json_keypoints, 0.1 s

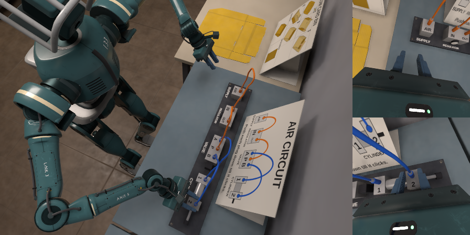R 587 -257 919, 74 1 -67, 1 -100 0, 32. L 437 347 971, 61 -1 -79, -1 -100 0, 32. Base. Camera 604 -342 1836, -22 38 -90, 91 41 -5
{"right": {"points": [498.1, -258.3, 999.5, 587.2, -231.3, 919.3, 587.6, -283.6, 919.3]}, "left": {"points": [363.6, 347.9, 1066.1, 436.3, 321.4, 970.9, 436.9, 373.0, 971.0]}, "base": [0.0, 0.0, 0.000]}

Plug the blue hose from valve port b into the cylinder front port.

{"right": {"points": [479.1, -259.4, 1017.2, 567.6, -232.1, 936.5, 568.0, -284.4, 936.2]}, "left": {"points": [363.4, 347.8, 1066.0, 436.2, 321.4, 970.7, 436.8, 372.9, 970.8]}}
